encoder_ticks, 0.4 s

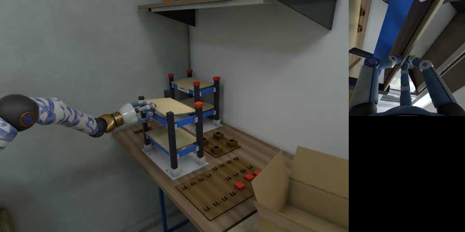R joints -18 54 18 77 29 -56 -35, 801 282 283, 99 5 9, -9 -1 100, 5, tips 0 -20 142, 5 -4 146, -5 -4 146. Torso joints 574. Base. Camera 380 -609 649, 47 79 -40, 84 -53 -7
1844,2664,2251,2929,2375,1410,1655,5,0,-20,142,5,-4,146,-5,-4,146,574,0,0,2048

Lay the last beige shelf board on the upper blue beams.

1846,2664,2251,2921,2376,1425,1651,32,0,-1,133,-31,-17,113,31,-18,113,574,0,0,2048
